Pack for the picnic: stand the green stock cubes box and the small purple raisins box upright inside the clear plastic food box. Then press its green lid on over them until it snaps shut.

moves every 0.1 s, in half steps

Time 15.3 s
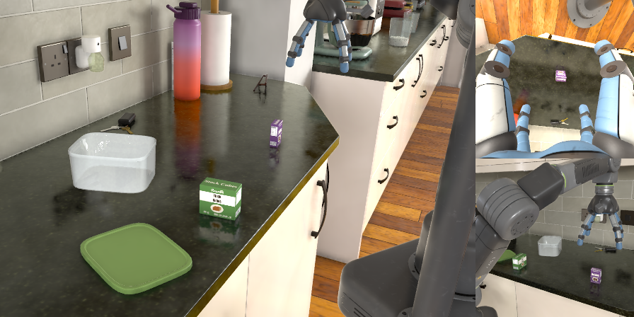C522 R551563557500600500414500449150t500414647i586500647m500586647r414500647e617529499

hold
Ri503500499r497500499
Ri511500495r489500495
Ri517500491r483500491
Ri521500487r479500487
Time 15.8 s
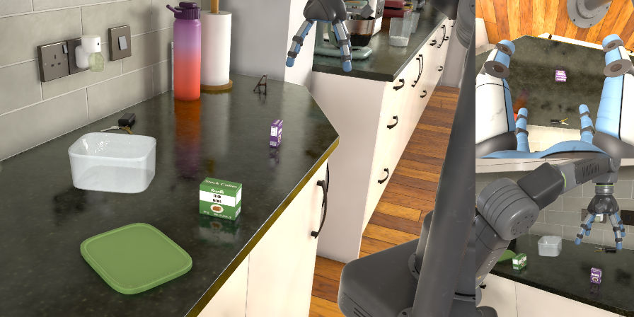C522 R551563557500600500414500449150t500414647i598500641m500586647r402500641e617529499

Ri517500489r483500489
Ri511500492r489500492
Ri507500494r493500494
hold
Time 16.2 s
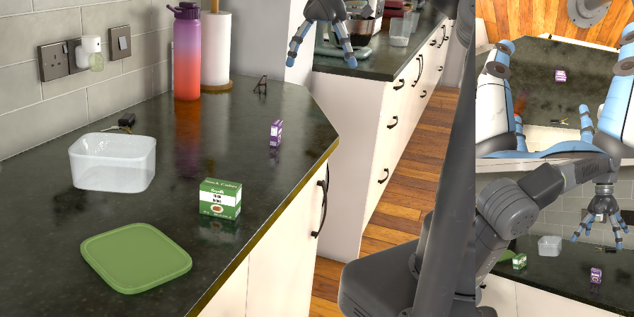C522 R551563557500600500414500449150t500414647i612500631m500586647r388500631e617529499

Rt500501500
R491504490500498500500t500506500m500494500
R478510474500496498500t500511500m500489500
R453518449499492496500t500511500m500489500
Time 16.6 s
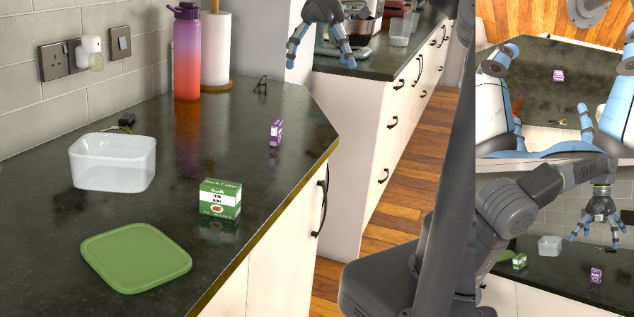C522 R549564554501600500415500448138t500423647i614500629m500577647r386500629e617528499

R433524425500488492500t500509500m500490500
R418530406500484490500t500507500m500489500
R412534395499480486500t500505500m500489500e454494496
R411536392496476484500t500505500m500490500
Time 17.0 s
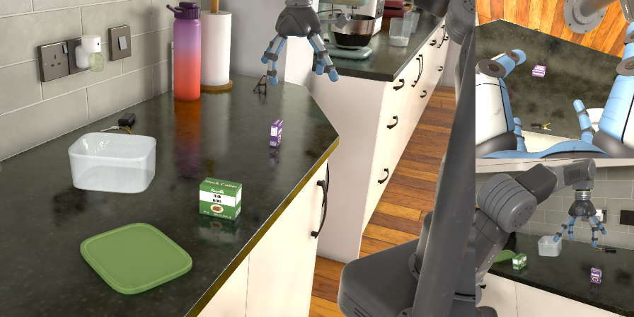C522 R537569540506600500420505441119t500431647i614500629m500566647r386500629e611526497

R412536387496472484500t500506500m500489500
R415536384496472484500t500507500m500489500
R419536381498472482500t500508500m500489500
R423538381498470482500t500508500m500489500e416512501
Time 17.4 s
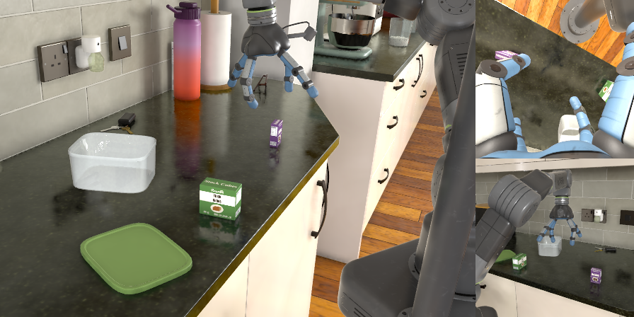C522 R521575520517599500432512428098t500439647i614500629m500553647r386500629e598526497

R426538378498470482500t500508500m500488500e414518500
R433536374496470482500t500508500m500488500e413520496
R439536371498470482500t500507500m500494500e411520488
R447536369498472484500t500510500m500494500e411522482
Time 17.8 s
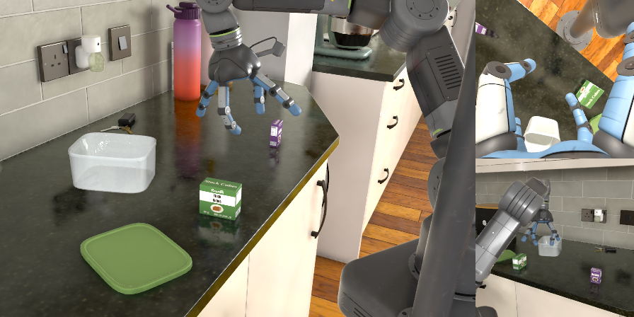C522 R507583495530595503451518415075t500450647i614500629m500541647r386500629e582530497

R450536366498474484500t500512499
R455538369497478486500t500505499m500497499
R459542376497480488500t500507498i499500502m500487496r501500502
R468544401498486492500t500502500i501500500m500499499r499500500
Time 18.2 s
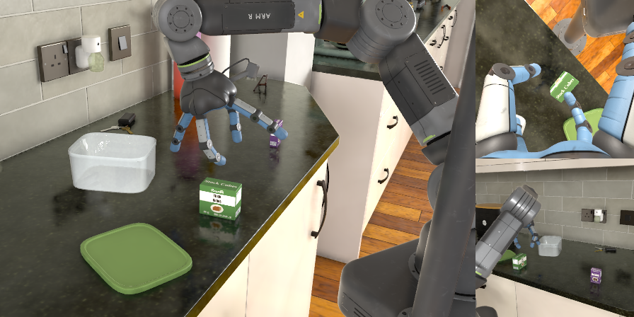C522 R500589474537593507464521409060t500459646i614500629m500535646r386500629e566534491

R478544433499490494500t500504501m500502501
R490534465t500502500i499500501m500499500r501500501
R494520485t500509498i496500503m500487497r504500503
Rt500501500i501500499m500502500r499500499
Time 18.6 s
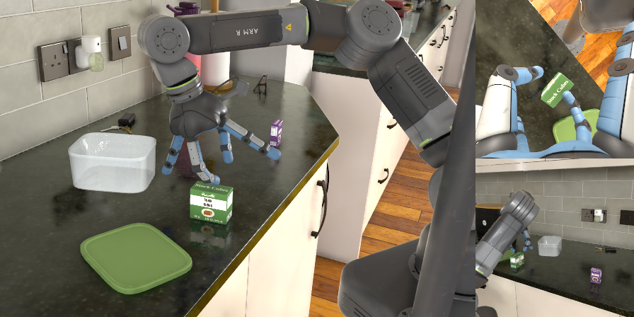C522 R497595465539592508469521407046t500466645i611500632m500528645r389500632e560537489

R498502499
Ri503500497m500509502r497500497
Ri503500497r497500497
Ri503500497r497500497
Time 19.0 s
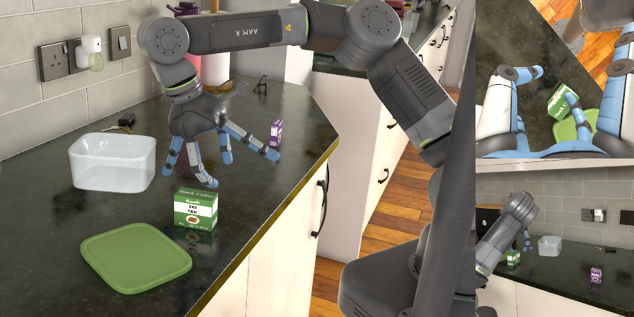C522 R497595465539592508468521407057t500463646i611500632m500537646r389500632e559537489

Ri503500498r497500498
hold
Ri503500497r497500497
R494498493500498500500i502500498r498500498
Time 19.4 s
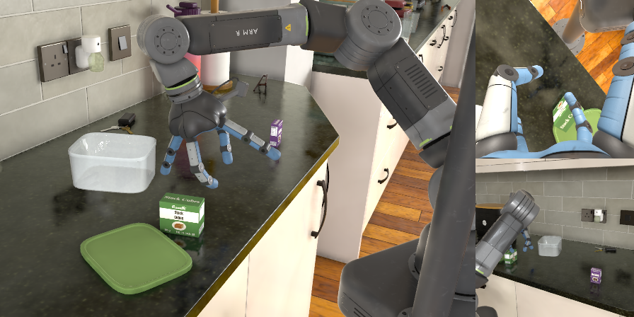C522 R497595465539592508468521407057t500463646i614500630m500537646r386500630e560537489

R483494481500496500500i501500499r499500499
R469490462500494500500e462520478
R455488447500490500500e447524459
R444490437500488500500e442520438
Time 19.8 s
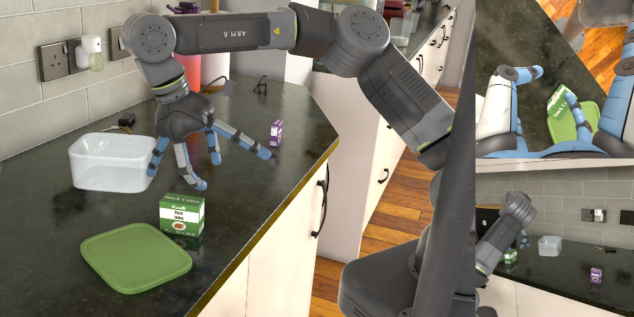C522 R491593458538592509473521406057t500463646i615500629m500537646r385500629e554540485

R441494434500486500500e440520428
R450502444500488500500
R466512461500492500500
R481514480500496500500
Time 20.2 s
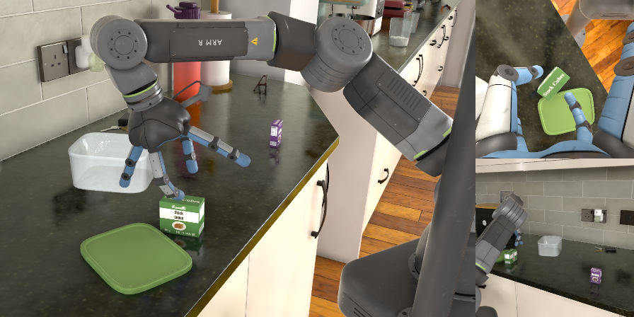C522 R483594450538592511479521405057t500463646i615500629m500537646r385500629e544544475

R491510490
hold
hold
R500502500
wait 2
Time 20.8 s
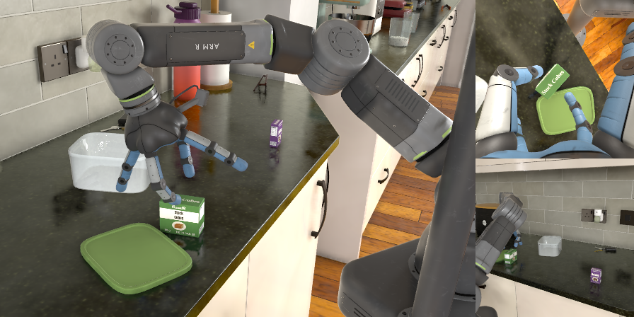C522 R482595448538592512479521404057t500463646i615500629m500537646r385500629e543545474

hold
R500512500t500503500m500497500
R499526502t500504500m500495500
R499540502t500504500
R500542502t500504500m500495500
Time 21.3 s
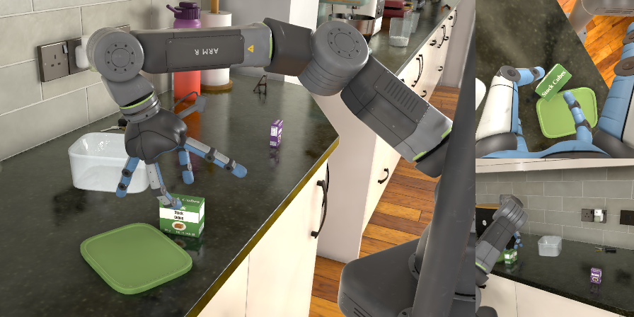C522 R481599449538592512479521404050t500467646i615500629m500533646r385500629e543546475

R500542500t500504500m500495500
R500534500t500504500m500495500
R500524500t500504500m500495500
Rt500504500m500495500
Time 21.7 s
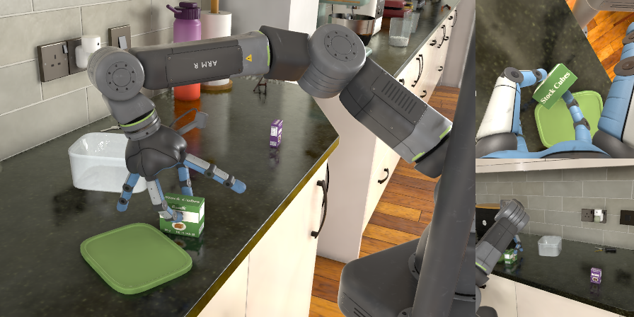C522 R481605449538592512479521404040t500472646i615500629m500528647r385500629e542547476

Rt500504500m500495500
Rt500504500m500495500
Rt500504500m500500499
R500496500t500501499m500496498
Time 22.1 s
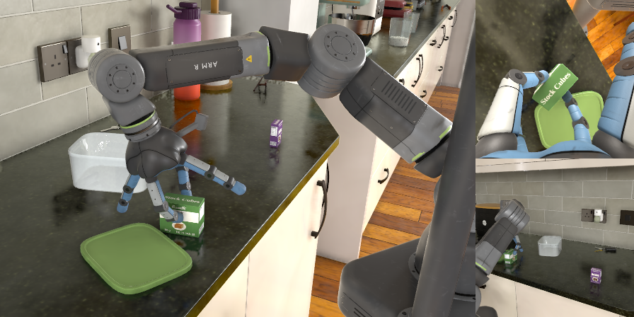C522 R481606449538592512479521404034t500476647i615500629m500525647r385500629e542547476

R500478500t500504498i497500503m500491497r503500503
R500452500t500507497i494500505m500487495r506500505
R500416500500498500500t500507497i494500505r506500505
R498394500500494500500t500508497i494500505r506500505e513460452
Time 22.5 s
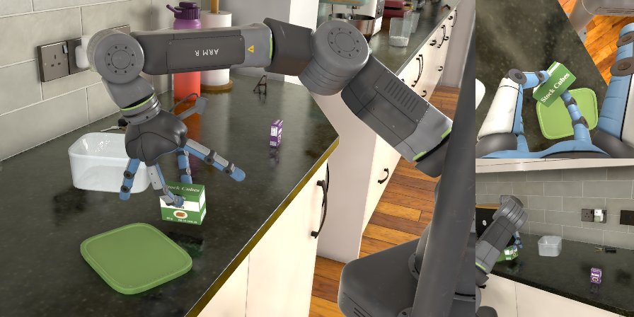C522 R481596449538592512480521404030t500476646i609500634m500522646r391500634e543545474

R497406503500490500500i494500505r506500505e516456437
R493434504500486500500i494500505m501490496r506500505e514460437
R492460508502484500500i493500505r507500505e510474446
R492468508502484500500e509480451
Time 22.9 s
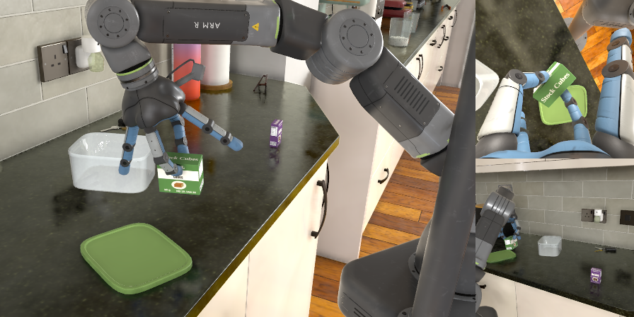C522 R480584450537592515488521403030t500476646i602500639m500523646r398500639e545539464

R492470510500484500500e508482449
R490470511500484500500e508484447
R490470509500482500500i498500501m500490496r502500501e505488443
R490468509502482501500e504492439
